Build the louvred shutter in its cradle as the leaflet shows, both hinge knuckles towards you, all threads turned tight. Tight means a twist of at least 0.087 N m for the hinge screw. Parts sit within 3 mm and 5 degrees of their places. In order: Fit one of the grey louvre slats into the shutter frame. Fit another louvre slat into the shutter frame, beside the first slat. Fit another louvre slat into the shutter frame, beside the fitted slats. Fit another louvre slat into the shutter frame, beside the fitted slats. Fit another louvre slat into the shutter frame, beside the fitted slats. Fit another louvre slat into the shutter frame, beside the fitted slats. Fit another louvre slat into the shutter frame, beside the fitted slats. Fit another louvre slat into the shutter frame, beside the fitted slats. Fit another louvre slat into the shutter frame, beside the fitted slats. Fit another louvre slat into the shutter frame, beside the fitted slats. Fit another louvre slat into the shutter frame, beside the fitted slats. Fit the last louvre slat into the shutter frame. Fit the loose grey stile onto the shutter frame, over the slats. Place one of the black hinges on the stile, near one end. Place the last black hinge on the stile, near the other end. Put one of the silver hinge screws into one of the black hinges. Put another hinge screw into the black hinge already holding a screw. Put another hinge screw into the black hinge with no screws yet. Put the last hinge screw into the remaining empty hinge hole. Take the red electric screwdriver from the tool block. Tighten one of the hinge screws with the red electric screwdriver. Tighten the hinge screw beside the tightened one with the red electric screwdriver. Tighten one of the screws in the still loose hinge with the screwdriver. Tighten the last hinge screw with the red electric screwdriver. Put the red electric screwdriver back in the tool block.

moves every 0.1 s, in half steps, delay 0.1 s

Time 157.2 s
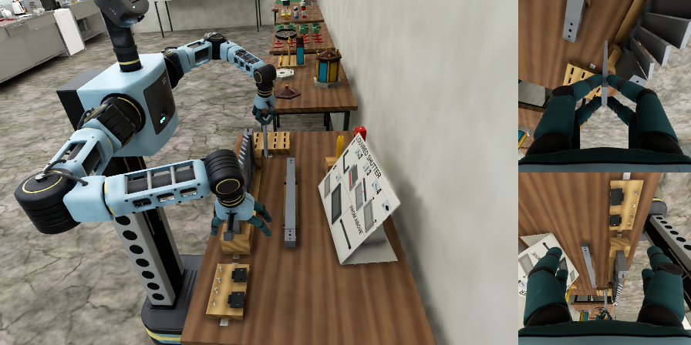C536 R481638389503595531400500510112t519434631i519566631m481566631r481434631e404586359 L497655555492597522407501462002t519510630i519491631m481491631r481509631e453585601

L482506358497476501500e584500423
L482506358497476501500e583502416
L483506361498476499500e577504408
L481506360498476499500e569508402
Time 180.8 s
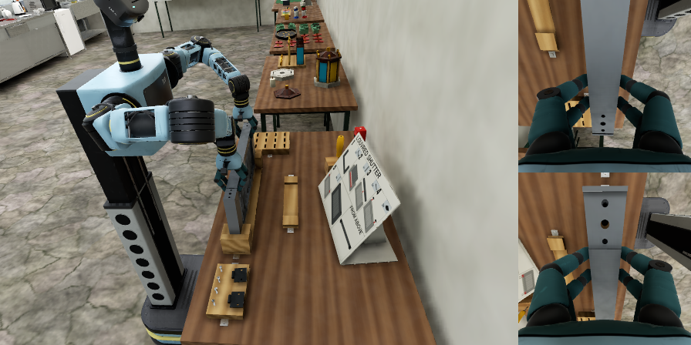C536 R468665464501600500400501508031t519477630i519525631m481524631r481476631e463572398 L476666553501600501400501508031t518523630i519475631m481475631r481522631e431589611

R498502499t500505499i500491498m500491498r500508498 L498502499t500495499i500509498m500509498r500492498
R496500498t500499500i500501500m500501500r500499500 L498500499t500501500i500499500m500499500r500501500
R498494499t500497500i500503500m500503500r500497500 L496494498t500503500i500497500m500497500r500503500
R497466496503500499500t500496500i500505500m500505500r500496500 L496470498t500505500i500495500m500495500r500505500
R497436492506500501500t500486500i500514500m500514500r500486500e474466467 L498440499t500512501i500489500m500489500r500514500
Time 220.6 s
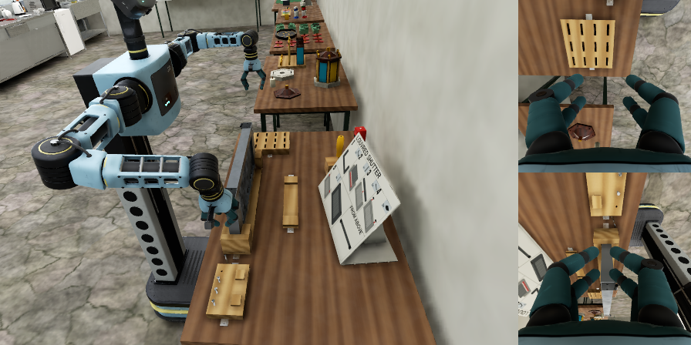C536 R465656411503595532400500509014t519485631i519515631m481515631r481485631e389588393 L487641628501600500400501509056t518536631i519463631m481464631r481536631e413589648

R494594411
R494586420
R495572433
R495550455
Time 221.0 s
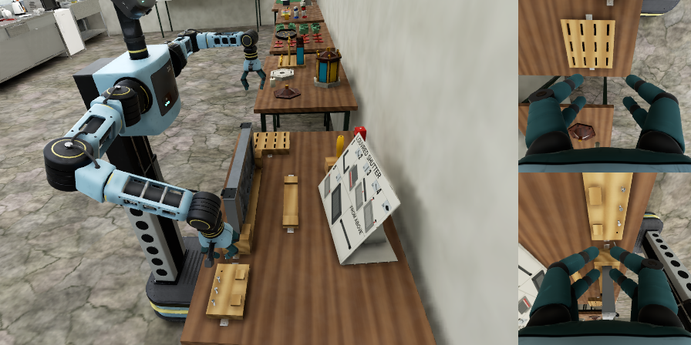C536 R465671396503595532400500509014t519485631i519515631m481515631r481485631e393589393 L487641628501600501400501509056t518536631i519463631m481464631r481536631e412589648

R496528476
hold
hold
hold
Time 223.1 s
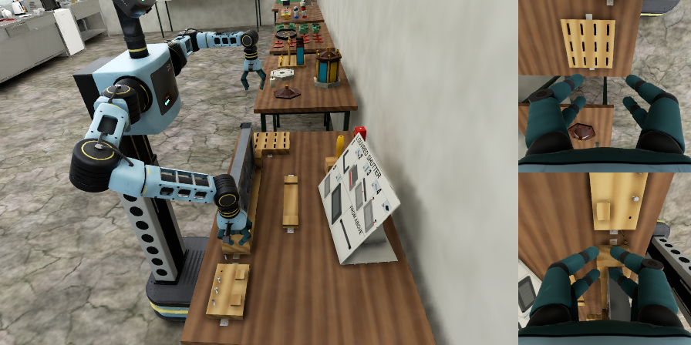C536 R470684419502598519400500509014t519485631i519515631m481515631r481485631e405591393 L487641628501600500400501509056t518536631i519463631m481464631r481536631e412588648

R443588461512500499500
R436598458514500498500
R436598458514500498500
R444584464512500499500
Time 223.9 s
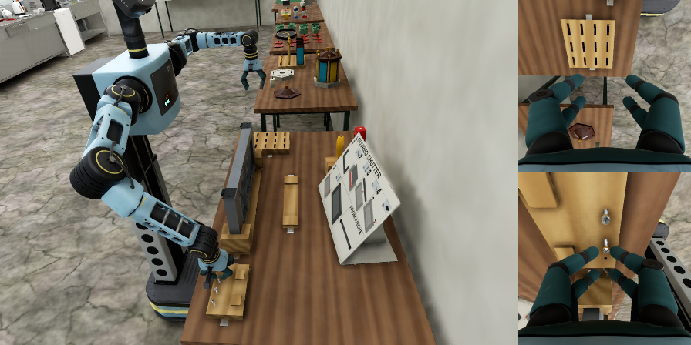C536 R455709409503595530400500509014t519485631i519515631m481515631r481485631e406597394 L487641628501600501400501509056t518536631i519463631m481464631r481536631e412588648

hold
hold
hold
R498500499i500499500m500498500
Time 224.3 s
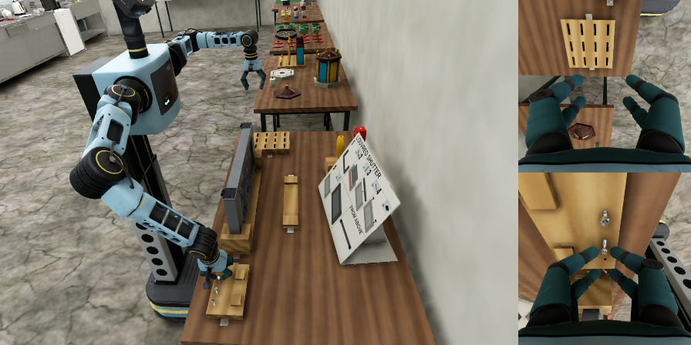C536 R455709409503595530400500509014t519485631i519515631m481515631r481485631e406597394 L487641628501600501400501509056t518536631i519463631m481464631r481536631e412588648

R496502500t500504500i500495500m500495500r500504500
R496504500m500495500
Rt500504500i500495500m500495500r500504500
Rt500504500i500495500m500494500r500504500
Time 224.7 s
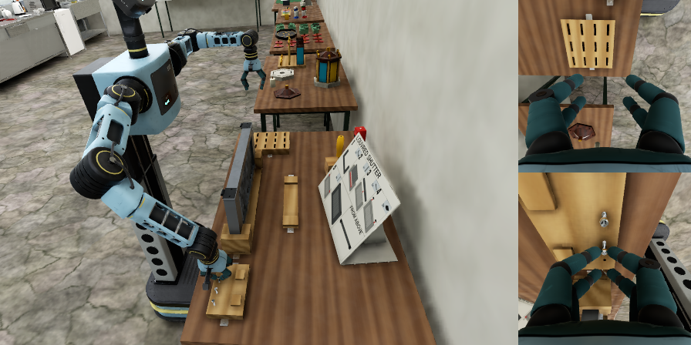C536 R455709409503595530400500509007t519488631i519512631m481511631r481488631e406597394 L487641628501600501400501509056t518536631i519463631m481464631r481536631e412588648

Rt500499500i500500499m500495500r500504500
Ri500500499m500496500r500504500
R497496501r500504500
R497490501t500502500i500497500m500498499r500501500
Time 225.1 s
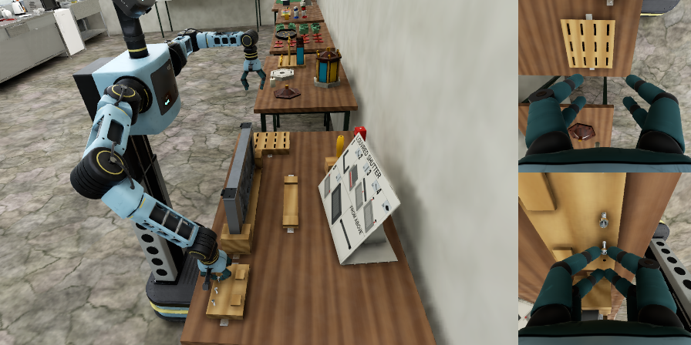C536 R455710409503595530400500509008t519487631i519511631m481506632r481492631e406597394 L487641628501600501400501509056t518536631i519463631m481464631r481536631e412588648

R498482499i500497500
R498476499
R498468499m500497499r500501499
R499460502i500498499
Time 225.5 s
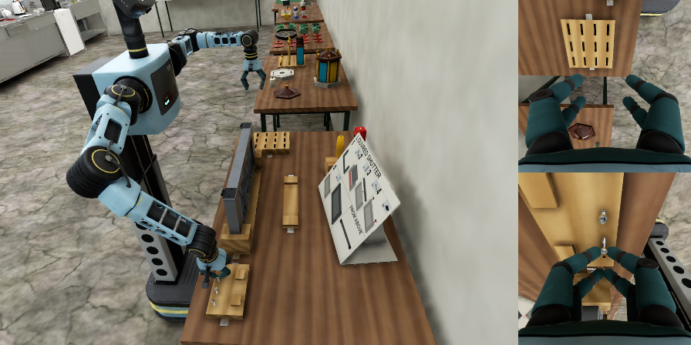C536 R455707409503595530400500509006t519488631i519510632m481506631r481491631e404596394 L487641628501600501400501509056t518536631i519463631m481464631r481536631e412588648

R501440503
R504422506
R508400511502500501500
R512386517
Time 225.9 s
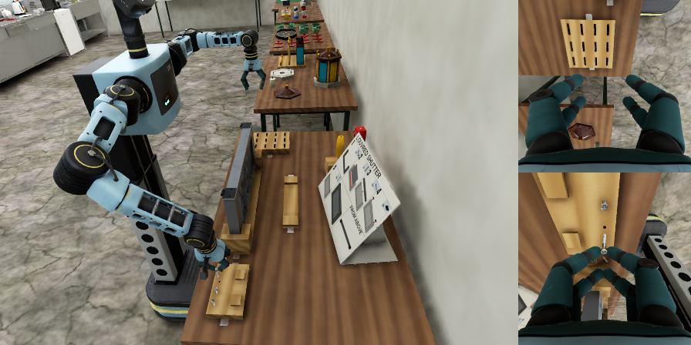C536 R455696410503595530400500509006t519488632i519510631m481505631r481491631e399592393 L487641628501600501400501509056t518536631i519463631m481464631r481536631e412588648

R516378521e449480504
R519376525e455486505
R520376527e464492505
R522376528e473494505
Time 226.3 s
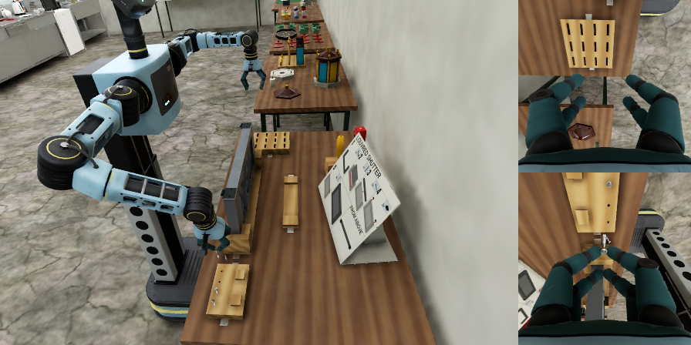C536 R458676413503595530400500509006t519488632i519510631m481505631r481491631e390588393 L487641628501600501400501509056t518536631i519463631m481464631r481536631e413589648

R520376527e483496503
R521378530e493498501
R520382541
R520392554
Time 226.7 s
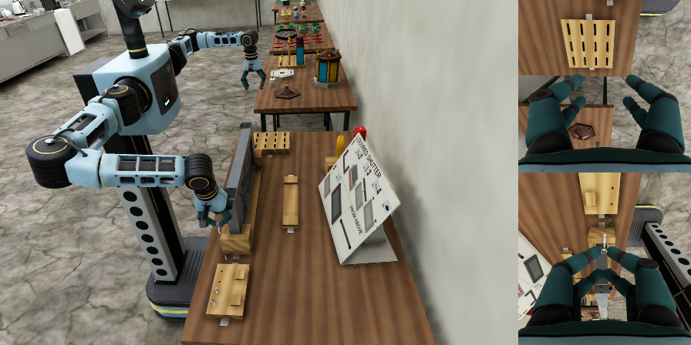C536 R462655418503595530400500509006t519488632i519510631m481505631r481491631e386587394 L487641628501600501400501509056t518536631i519463631m481464631r481536631e413588648

R519416580
R518444602
R514474618
R510496618
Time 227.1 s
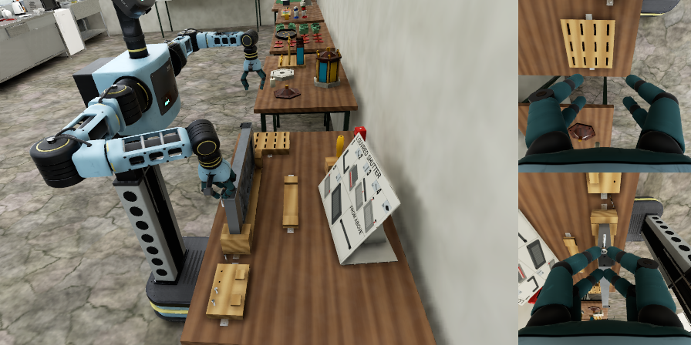C536 R465641432503595530400500509006t519488632i519510631m481505631r481491631e390587393 L487641628501600501400501509056t518536631i519463631m481464631r481536631e413588648

R505518596
R503530568
R500528538
hold
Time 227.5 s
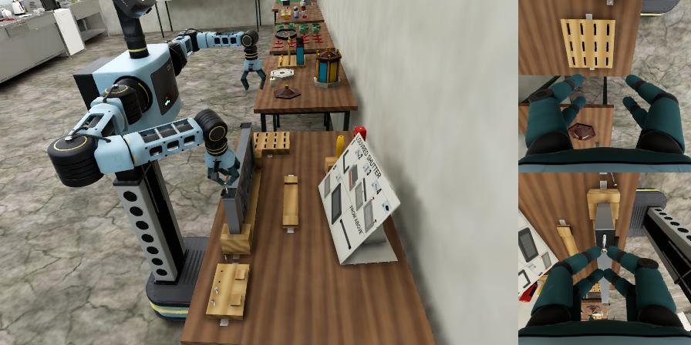C536 R467645448502595530400500509006t519488632i519510631m481505631r481491631e399587393 L487641628501600501400501509056t518536631i519463631m481464631r481536631e412588648

hold
hold
hold
R501512503
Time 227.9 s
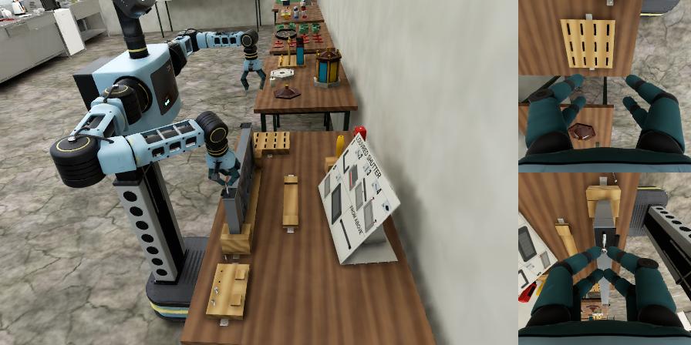C536 R467645448502595531400500509006t519488632i519510631m481505631r481491631e400587393 L487641628501600501400501509056t518536631i519463631m481464631r481536631e412588648

R502524505
R501526507
R499518506
hold
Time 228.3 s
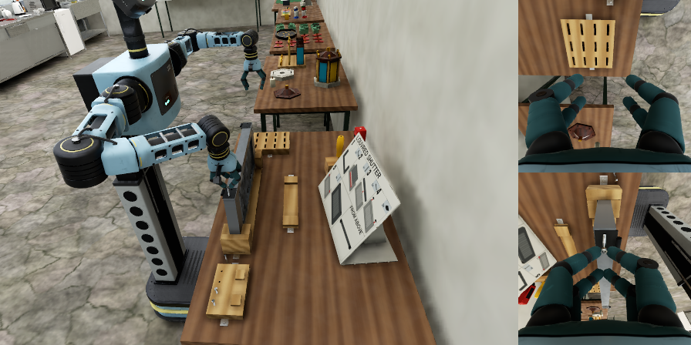C536 R467649449502595531400499509006t519488632i519510631m481505631r481491631e401587393 L487641628501600501400501509056t518536631i519463631m481464631r481536631e412588648

hold
hold
R498500499
hold
hold
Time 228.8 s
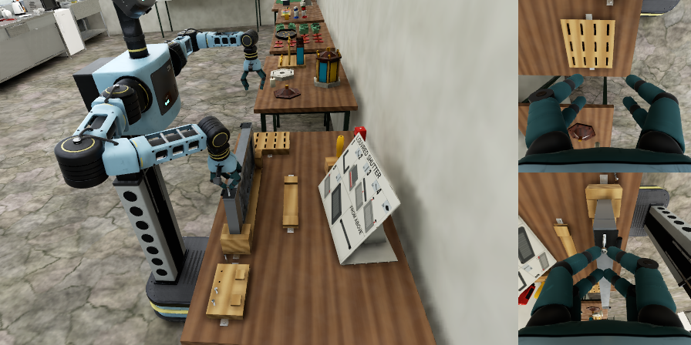C536 R467650450502595531400500509006t519488632i519510631m481505631r481491631e401588393 L487641628501600500400501509056t518536631i519463631m481464631r481536631e412588648

R498500499
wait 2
R497502501
R496504503
R498506504
R498506504
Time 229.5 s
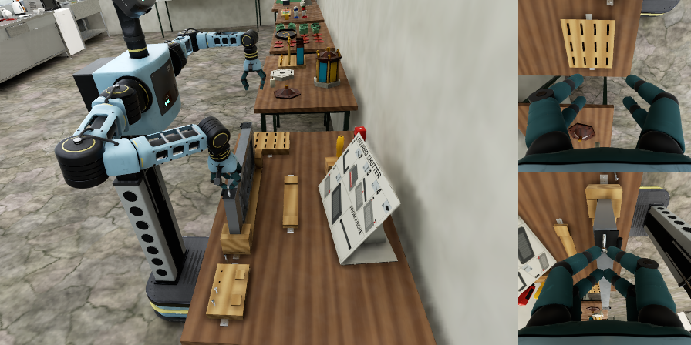C536 R467650450502595531400500509006t519488632i519510631m481505631r481491631e401588393 L487641628501600501400501509056t518536631i519463631m481464631r481536631e412588648

R497508501
R496508498
R496506498
hold
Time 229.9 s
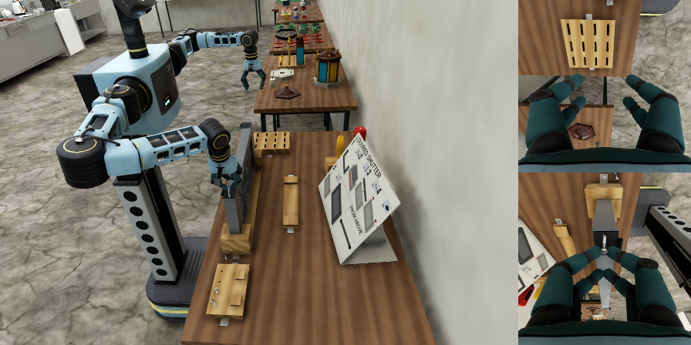C536 R467651450502595531400500509006t519488632i519510631m481505631r481491631e402588393 L487641628501600500400501509056t518536631i519463631m481464631r481536631e412588648

hold
hold
R497508501
R497518501
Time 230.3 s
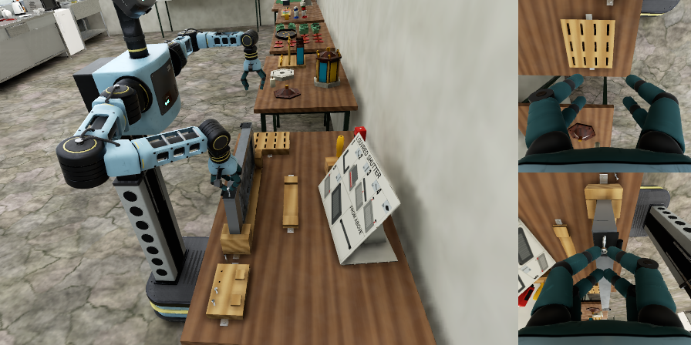C536 R467652450502595531400500509006t519488632i519510631m481505631r481491631e402588393 L487641628501600500400501509056t518536631i519463631m481464631r481536631e412588648

R497526501
R497524501
R497518501
R497512501
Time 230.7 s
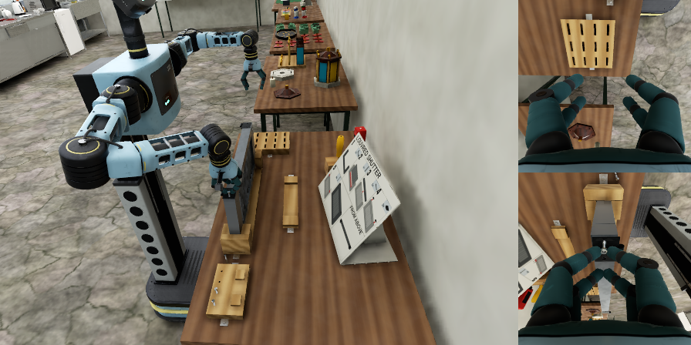C536 R467656450502595531400500509006t519488632i519510631m481505631r481491631e403589393 L487641628501600501400501509056t518536631i519463631m481464631r481536631e412588648

R497508501
hold
hold
hold
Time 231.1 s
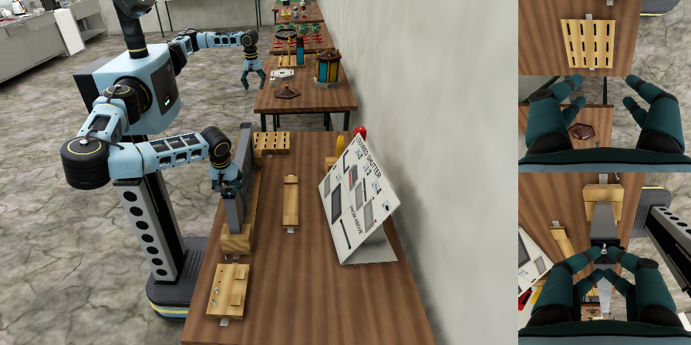C536 R467657451502595531400500509006t519488632i519510631m481505631r481491631e403589393 L487641628501600500400501509056t518536631i519463631m481464631r481536631e412588648

Rm500499499
Rt500501500i500499500m500499500r500501500
Rt500499500i500501500m500501500r500499500
Rt500496500i500504500m500503500r500496500
Rt500494500i500506500m500505500r500494500
Rt500496500i500504500m500508500
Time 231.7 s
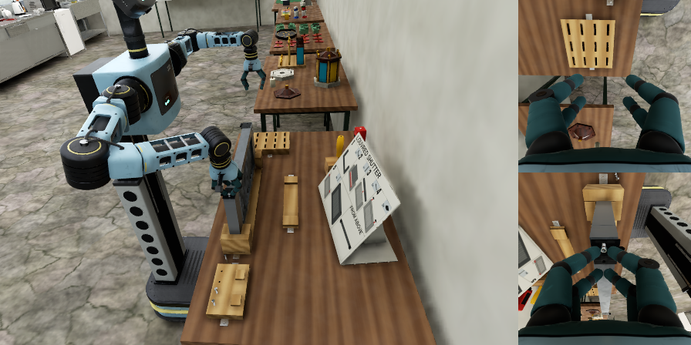C536 R467657451502595531400500509010t519486632i519512631m481507631r481489631e403589393 L487641628501600500400501509056t518536631i519463631m481464631r481536631e412588648

Rt500499500m500508500
Rt500501500
hold
R498498499m500501500
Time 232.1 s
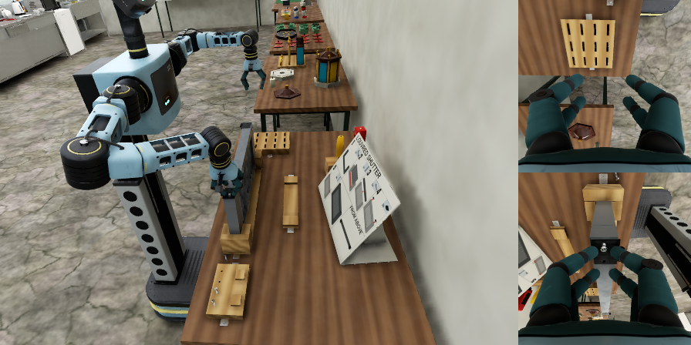C536 R467657451502595531400500509015t519484632i519515631m481515631r481485631e403589393 L487641628501600501400501509056t518536631i519463631m481464631r481536631e412588648

R498496499
R498492499
R497486496
R492474485
R486464464
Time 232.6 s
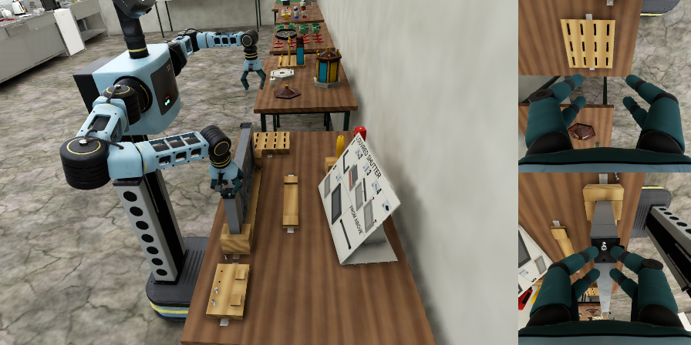C536 R467656450502595531400500509015t519484632i519515631m481515631r481485631e403589393 L487641628501600501400501509056t518536631i519463631m481464631r481536631e412588648

R476470431
R466484399
R460498376e413494505
R459508369e421500511 Le502504501
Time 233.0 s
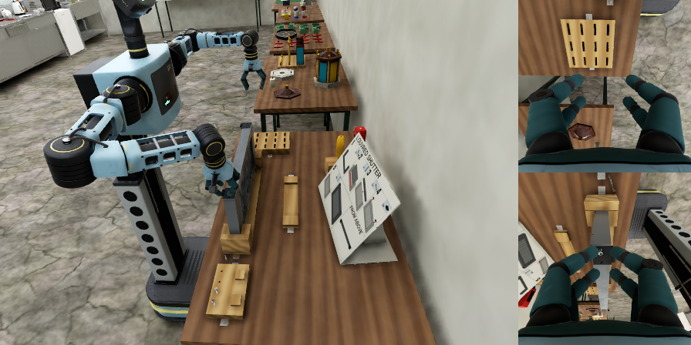C536 R464651441503595531400500509015t519484632i519516631m481515631r481485631e393587393 L487641628501600500400501509056t518536631i519463631m481464631r481536631e412588648

R461528373
R464550381
R471580399
R478604416
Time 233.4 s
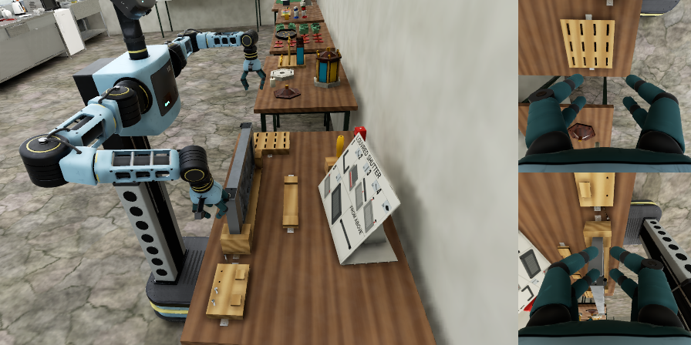C536 R458655419503595532400500509015t519484632i519516631m481515631r481485631e382587395 L487641628501600500400501509056t518536631i519463631m481464631r481536631e413589648

R486620438
R490630451
R493634459
R493636463
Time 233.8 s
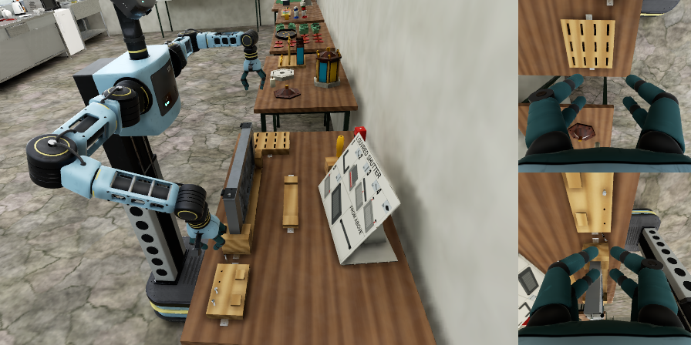C536 R455677406502595532400499509015t519484632i519516631m481515631r481485631e388588393 L487641628501600501400501509056t518536631i519463631m481464631r481536631e413589648

R494636466
R494632471e584536501
R497614479e577534506
R497590488e565530509
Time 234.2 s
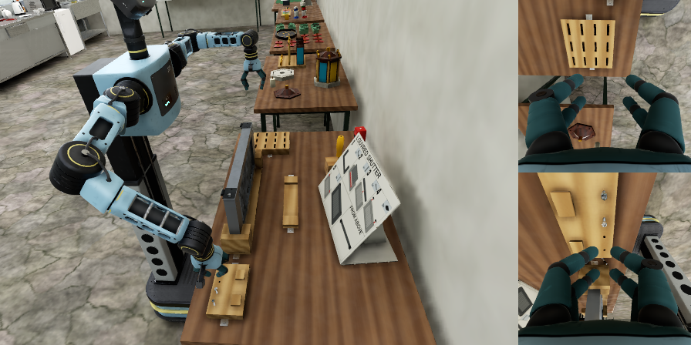C536 R454697401502595532400499509015t519484632i519516631m481515631r481485631e398592393 L487641628501600501400501509056t518536631i519463631m481464631r481536631e413589648

R497556496e541522507
Re521510503
hold
hold
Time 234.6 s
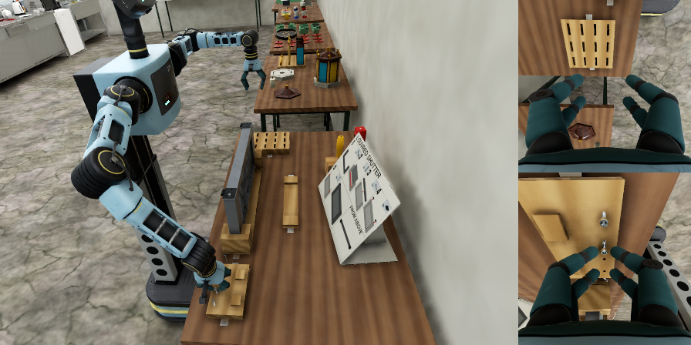C536 R454709399502595531400499509015t519484632i519516631m481515631r481485631e407597394 L487641628501600501400501509056t518536631i519463631m481464631r481536631e412588648

hold
R500500500t500506500i500494500m500494500r500506500
R500502500
Rt500507500i500494500m500494500r500506500
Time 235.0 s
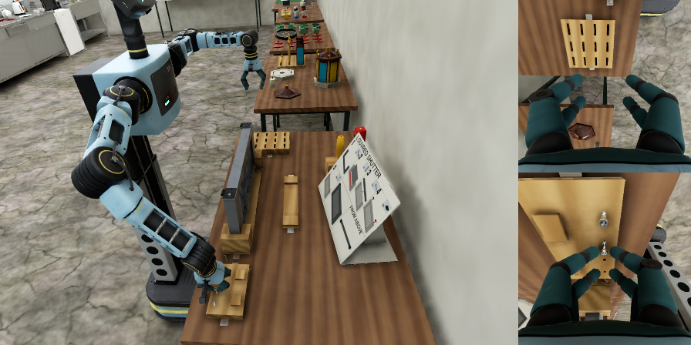C536 R454709399502595531400500509008t519488632i519512632m481512631r481488631e407597394 L487641628501600501400501509056t518536631i519463631m481464631r481536631e412588648

Rt500502500i500499500m500494500r500506500
Rt500501499i500499499m500494500r500506500
Rt500503498i500495498m500499499r500501499
R499496502m500500499r500500499
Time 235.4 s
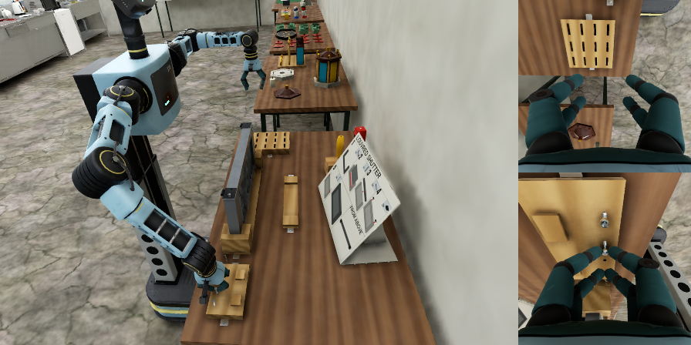C536 R454710399503595531400500509007t519489632i519512632m481507632r481493632e407597394 L487641628501600501400501509056t518536631i519463631m481464631r481536631e412588648

R500490500
R500482500i500496499
R498476499
R497468501
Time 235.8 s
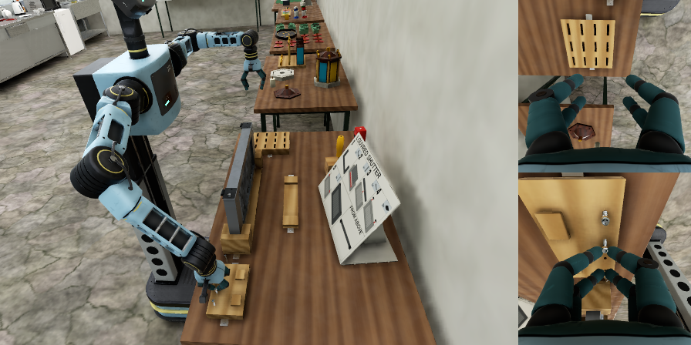C536 R454708399503595531400500509004t519490631i519511632m481508631r481492631e406596394 L487641628501600501400501509056t518536631i519463631m481464631r481536631e412588648

R497458501
R500436504
R504412511
R509390522
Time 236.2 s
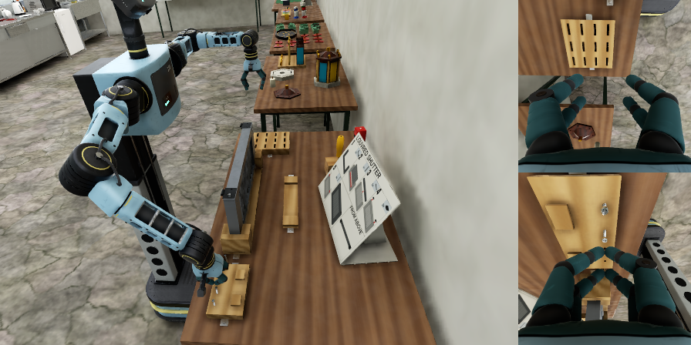C536 R454698400503595531400500509000t519492630i519508631m481508631r481492631e399592393 L487641628501600501400501509056t518536631i519463631m481464631r481536631e412588648

R516376536
R519370547
R522370551
R523370553
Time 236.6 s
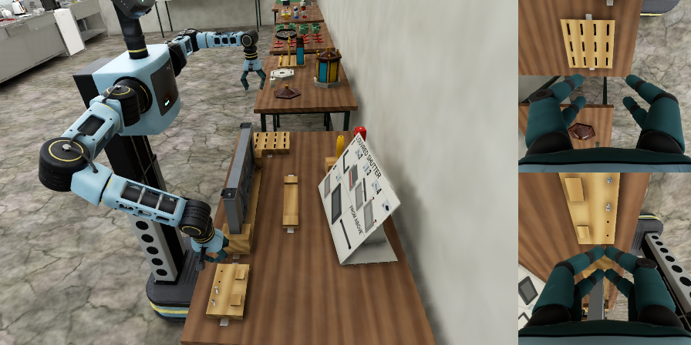C536 R457679405503595530400500509000t519492630i519508631m481508631r481492631e390589393 L487641628501600501400501509056t518536631i519463631m481464631r481536631e413588648

R525370554
R523370558
R522374564
R523388582
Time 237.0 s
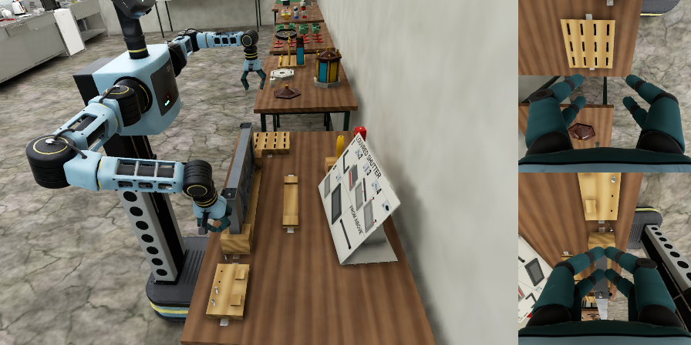C536 R461657415503595530400500509000t519492630i519508631m481508631r481492631e385587394 L487641628501600501400501509056t518536631i519463631m481464631r481536631e413588648

R523408600
R520436620
R516462632
R513484639
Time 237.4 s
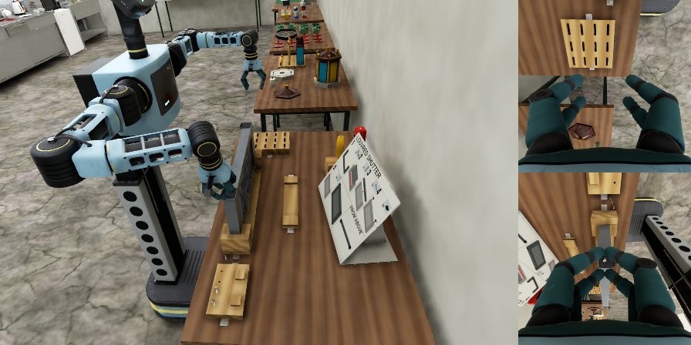C536 R466641434503595530400500509000t519492630i519508631m481508631r481492631e392586393 L487641628501600501400501509056t518536631i519463631m481464631r481536631e413588648

R509500638503500499500
R505518614
R505532582e559504502
R502528546e536500504 Le500504500
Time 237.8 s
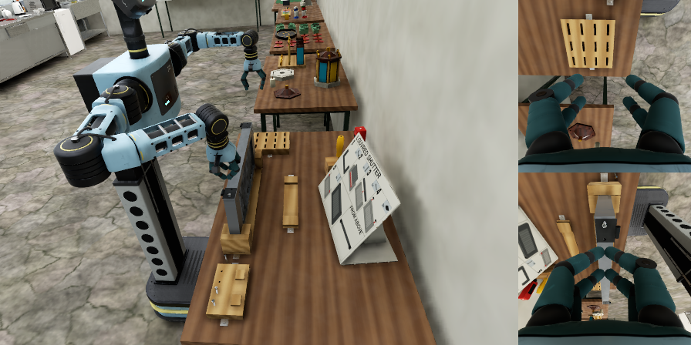C536 R468643453503595530400500509000t519492630i519508631m481508631r481492631e402587393 L487641628501600501400501509056t518536631i519463631m481464631r481536631e412588648

R499518520
hold
hold
hold
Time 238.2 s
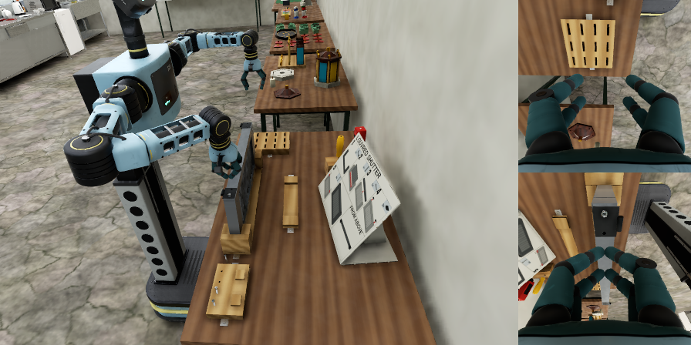C536 R468646457503595531400500509000t519492630i519508631m481508631r481492631e406587393 L487641628501600501400501509056t518536631i519463631m481464631r481536631e412589648

R489502468
R480508435t500499501i500501500m500502500r500498500
R469512398t500495501i500505500m500505500r500495500
R462516380t500493500i500507500m500507500r500493500
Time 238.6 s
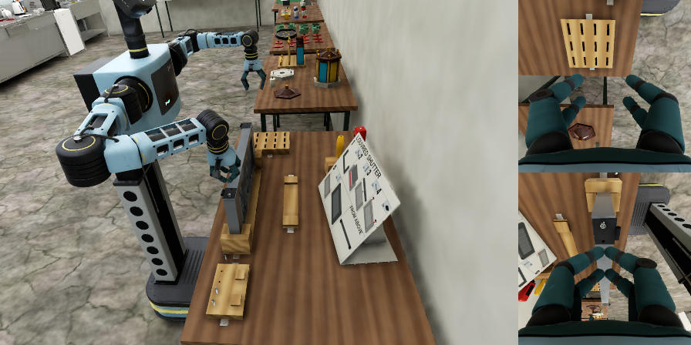C536 R466646451503595531400500509000t519492631i519508631m481508631r481492631e402587393 L487641628501600500400501509056t518536631i519463631m481464631r481536631e412589648

R459522369t500494500
R461532368e422500509
R464548372e442504510 Le503504499
R469564381e463504509
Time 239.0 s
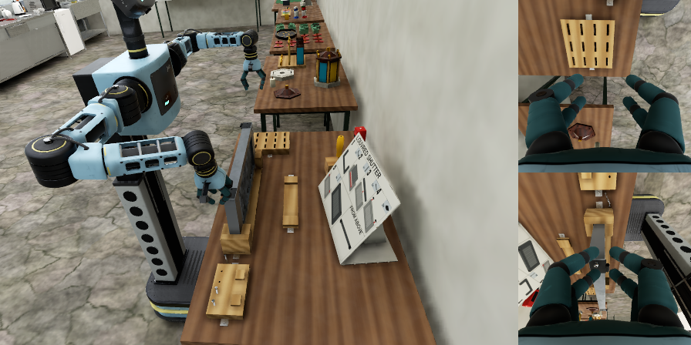C536 R459652426503595531400500509013t519485631i519515631m481515631r481485631e384587394 L487641628501600500400501509056t518536631i519463631m481464631r481536631e413589648

R472584393e484500501
R475602408e504502500
R482618427
R488628441
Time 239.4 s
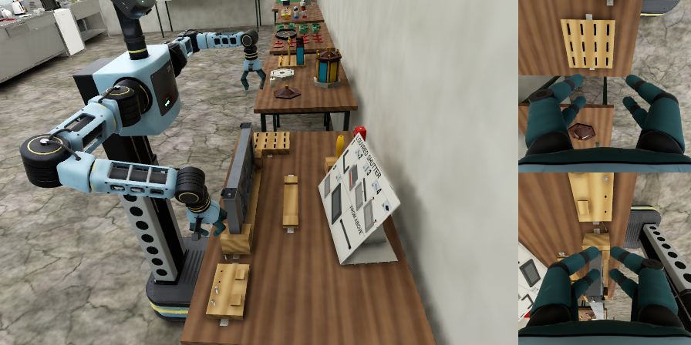C536 R456665411503595532400500509014t519485631i519515631m481515631r481485631e382587395 L487641628501600500400501509056t518536631i519463631m481464631r481536631e413589648

R492634452
R493636459
R493638463
R495634469e589530499
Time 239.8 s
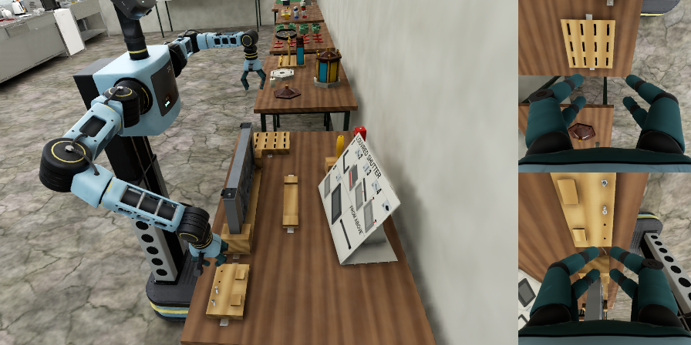C536 R454691402502595532400500509014t519485631i519515631m481515631r481485631e394591393 L487641628501600501400501509056t518536631i519463631m481464631r481536631e413590648

R497618479e586532506
R497592488e572532508
R497558496e543522507
hold
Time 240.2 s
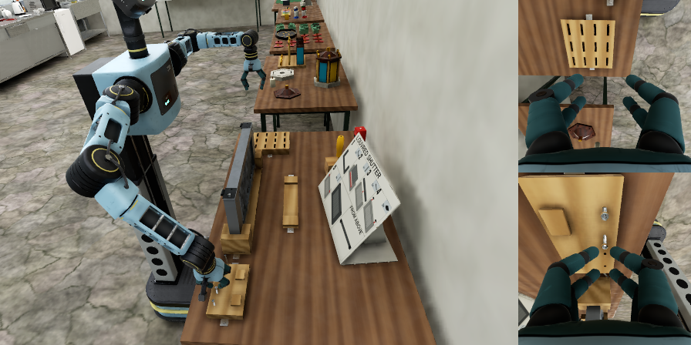C536 R454708399503595532400500509014t519485631i519515631m481515631r481485631e406596394 L487641628501600501400501509056t518536631i519463631m481464631r481536631e412589648

hold
hold
R500500500
hold
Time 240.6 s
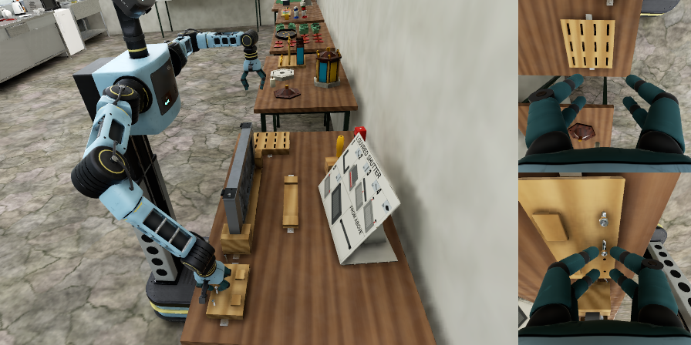C536 R454709399503595531400500509014t519485631i519515631m481515631r481485631e407596394 L487641628501600501400501509056t518536631i519463631m481464631r481536631e412589648

hold
R499500502t500505500i500495500m500495500r500504500
R498502504
Rt500505500r500504500
